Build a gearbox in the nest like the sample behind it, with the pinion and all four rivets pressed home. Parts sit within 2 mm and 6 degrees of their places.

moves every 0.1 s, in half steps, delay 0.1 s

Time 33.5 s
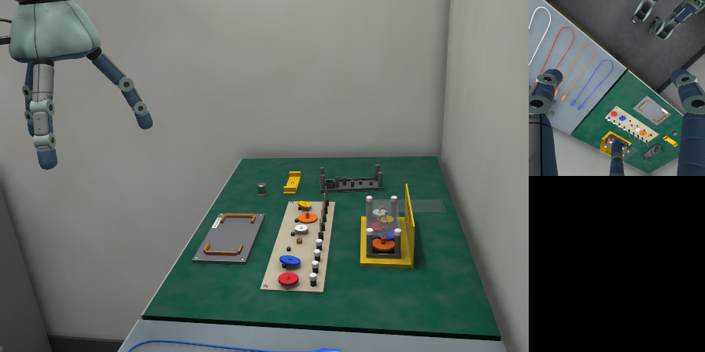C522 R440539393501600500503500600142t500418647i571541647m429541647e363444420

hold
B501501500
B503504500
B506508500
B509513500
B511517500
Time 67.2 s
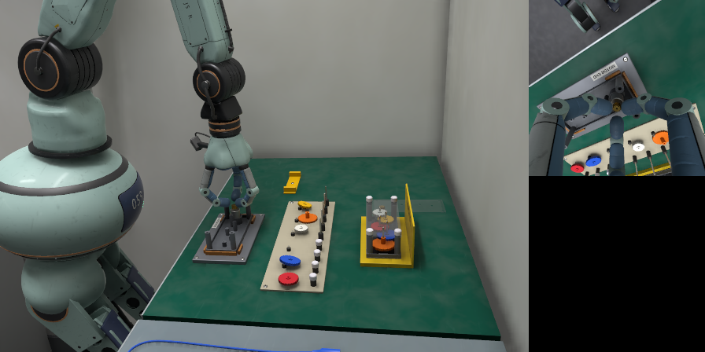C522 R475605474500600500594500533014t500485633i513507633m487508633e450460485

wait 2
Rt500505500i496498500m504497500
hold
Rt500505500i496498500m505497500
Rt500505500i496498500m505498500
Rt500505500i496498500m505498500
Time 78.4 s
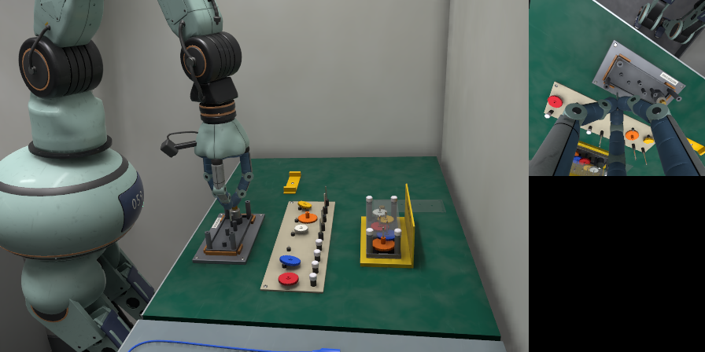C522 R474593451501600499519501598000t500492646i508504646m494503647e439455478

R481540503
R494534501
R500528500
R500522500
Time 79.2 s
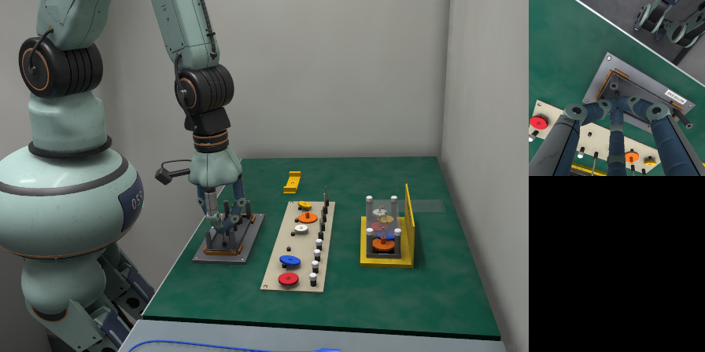C522 R471605451500600499518501598000t500492646i508504646m494503647e446461473

R500500500
hold
Rt500502499i497499499m503498499
Rt500501500i499500500m501499500
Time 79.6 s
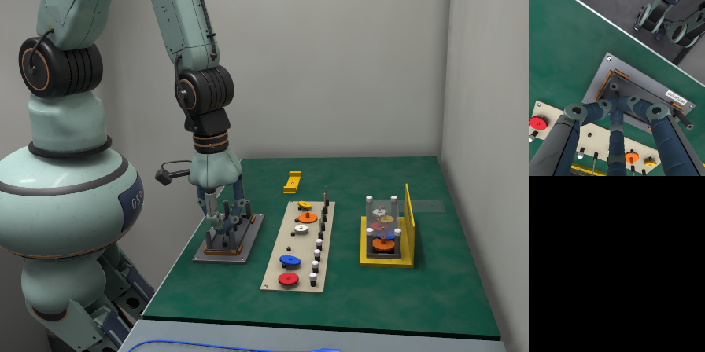C522 R471605451500600499518501598000t500492646i508504646m494503647e446461473

Rt500499500i501500500m499501500
Rt500497500i503501500m497502500
Rt500495499i505502499m496503499
Rt500494500i505503500m494503500
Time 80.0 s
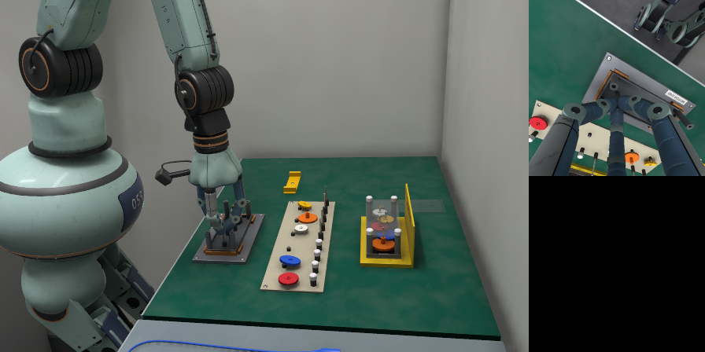C522 R471605451500600499518501598005t500490646i510505646m491505647e446461473

Ri503502500
hold
Rm499501500
hold
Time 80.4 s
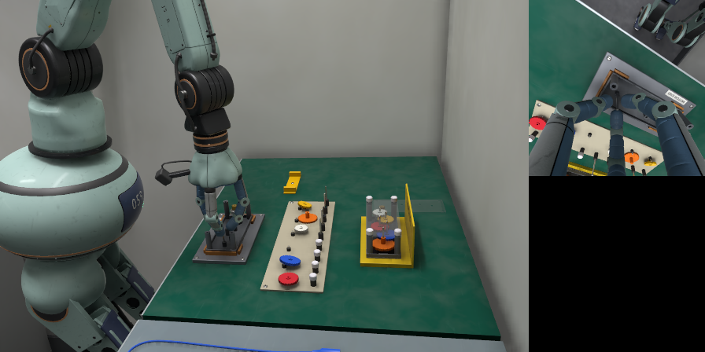C522 R471605451500600499519501598014t500485646i513507646m487507647e446461473

hold
R502494500
R500488500
R500482500
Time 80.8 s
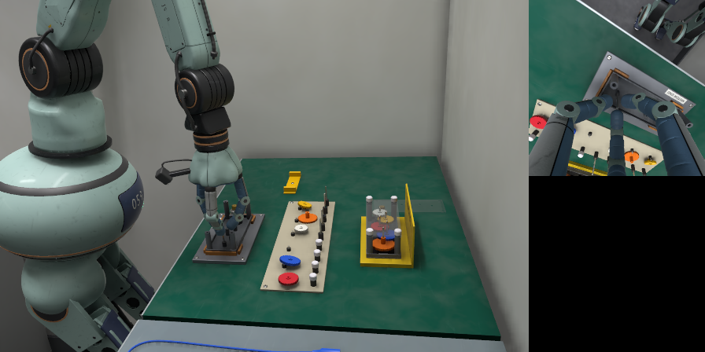C522 R471603451500600499519501598014t500485646i513507646m487508647e445460473

R498480500
R500484500
R500488500
hold
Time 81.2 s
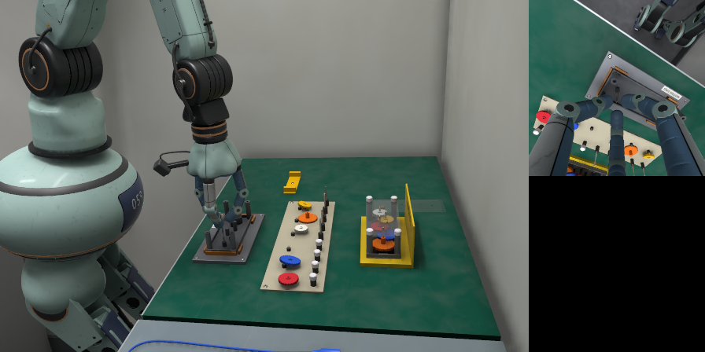C522 R471600451500600499518501598014t500485646i513507646m487508647e443458475

hold
hold
hold
R513488508500504500500t500496500i503502500m496502500
R529478518502508500500
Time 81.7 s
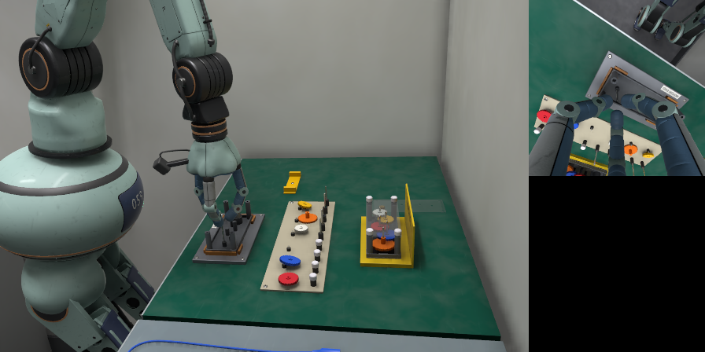C522 R471599451500600499519501598014t500485646i513507646m487508647e442457476

R553480530500510500500
R575490544500514500500
R588502553500514500500
R592508554500514500500
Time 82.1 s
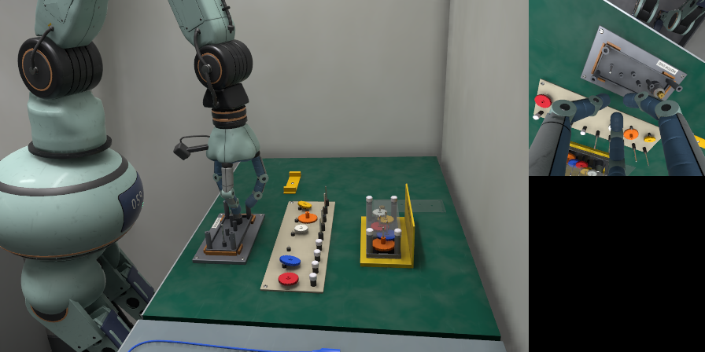C522 R485596459500600499528501596021t500481646i516509646m483509647e447459481

R588516551502514498500
R588522551502516498500
R579528547500514498500
R566534539500512498500
